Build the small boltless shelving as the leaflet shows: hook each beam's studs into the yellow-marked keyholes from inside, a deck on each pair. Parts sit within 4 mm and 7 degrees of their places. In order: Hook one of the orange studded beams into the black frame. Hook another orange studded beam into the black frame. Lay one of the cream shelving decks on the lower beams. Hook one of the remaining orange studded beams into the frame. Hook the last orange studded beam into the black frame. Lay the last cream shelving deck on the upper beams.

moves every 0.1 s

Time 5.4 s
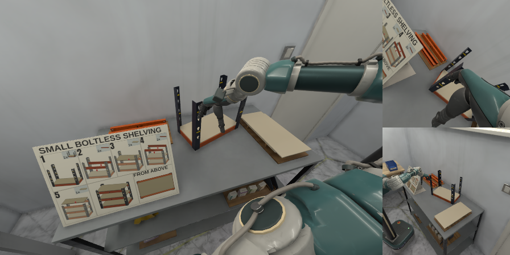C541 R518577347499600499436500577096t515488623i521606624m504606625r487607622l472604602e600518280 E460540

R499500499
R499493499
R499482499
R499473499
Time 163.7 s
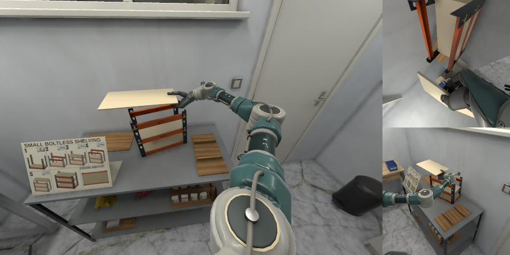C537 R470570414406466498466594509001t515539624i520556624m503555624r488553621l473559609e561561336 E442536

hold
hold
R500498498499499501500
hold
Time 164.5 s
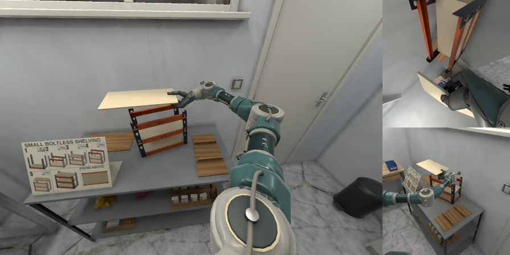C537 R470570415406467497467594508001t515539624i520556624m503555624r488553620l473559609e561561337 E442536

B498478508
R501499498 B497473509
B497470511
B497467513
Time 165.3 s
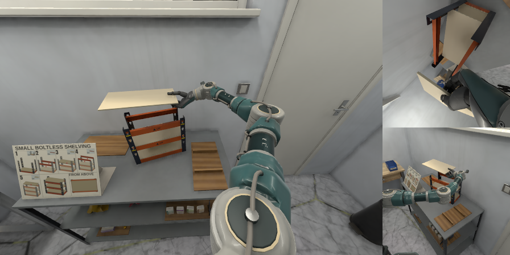C537 R470570414406467497466594508001t515539624i520556624m503555624r487553620l473558609e560561335 E442536

B496457516
B496457516
B496458516
B496459516
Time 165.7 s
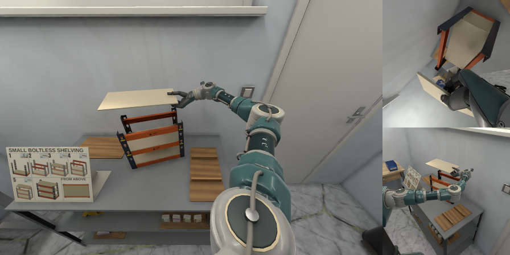C537 R470570414406467497467594508001t515539624i520556624m503555624r487553620l473558609e560561335 E442536

B496462515
B496465513
B497468511
B498472510
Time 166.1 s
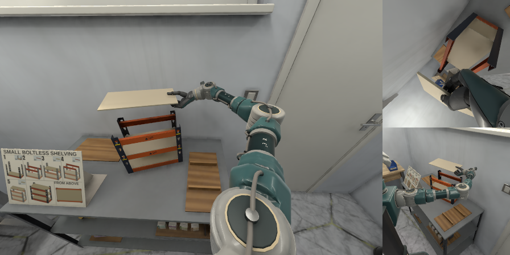C537 R470570414406467497466594508001t515540624i520556624m503555624r487553620l473558609e560561335 E442536

B498477509
B498482507
B498487505
B499493503
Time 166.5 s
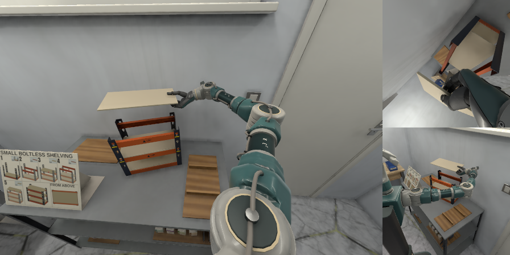C538 R470570414406467497467594508001t515540624i520556624m503555624r487553620l473558609e561561336 E442536

hold
hold
hold
hold
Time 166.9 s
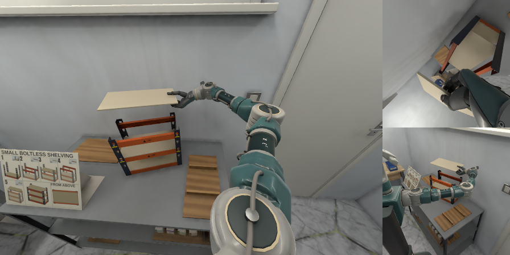C537 R470570414406467497467594508001t515540624i520556624m503555624r487553620l473558609e561561337 E442536

hold
R501499498
R500504497e497507502
R500512497e497516502
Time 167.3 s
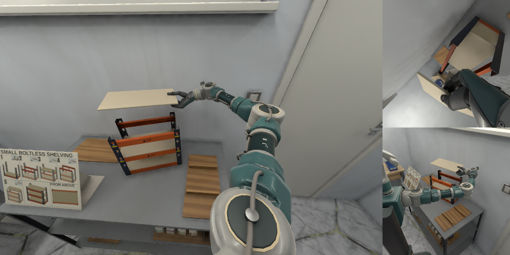C537 R470570414406467497467594508001t515540624i520556624m503555624r487553620l473558609e561560337 E442536

R500520498e497522502
R500524498e497523502
R500524498e497522502
R500521498e497521502
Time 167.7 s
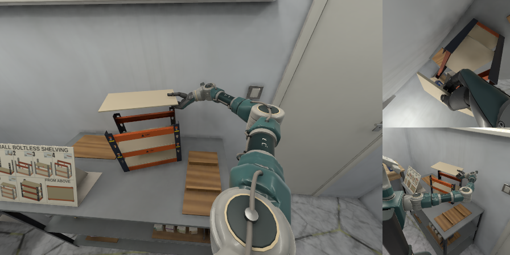C537 R470571414406467497466594508001t515540624i520556624m503555624r487554620l473558609e561560337 E442536

R500517497e497520502
R500511497e497520502
hold
Rt500532483i500489496l500499500
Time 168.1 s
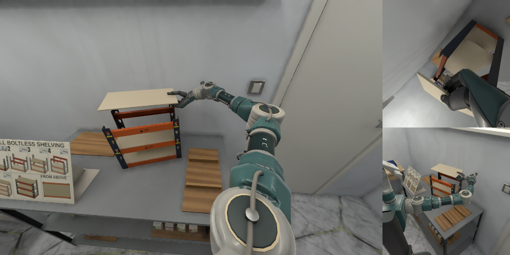C537 R470569414406467497467594508001t515540624i520556624m503555624r487554620l473558609e561561337 E442536

hold
hold
hold
R498506495
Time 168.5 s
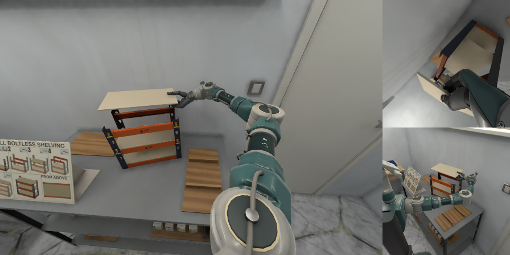C537 R470570414406467497466594508001t515540624i521556624m503555624r487554620l473557609e561561337 E442536

R496514491
R496520490
R497522491
R498519494
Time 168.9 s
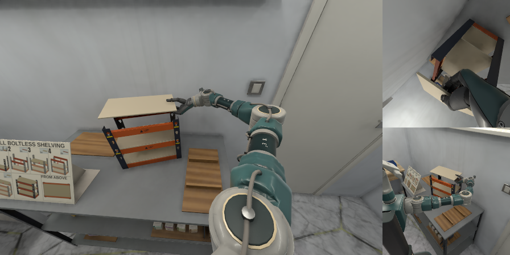C537 R468579411406466497466594508001t515540624i521556624m503556624r487554620l473557609e562561336 E442536

R499513496
R499506497
hold
R500499497
hold
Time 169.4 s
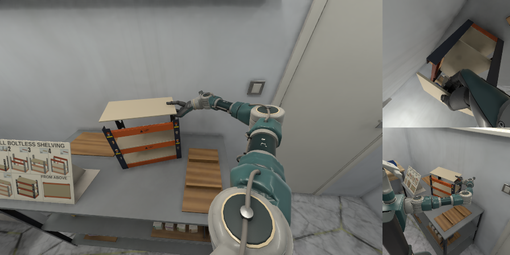C537 R468582411406467497466594508001t514540624i521556624m503556624r487554620l473557609e562562336 E442536

hold
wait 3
R500497497
hold
hold
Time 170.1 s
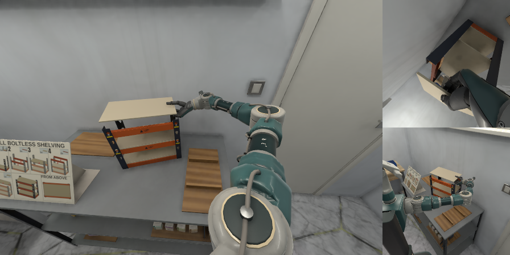C537 R468582411406467497466594508001t515540624i521556624m503555624r487554620l473557609e562562336 E442536

hold
R498503497495500502500
R496509496491499503500
R496514496492499502500
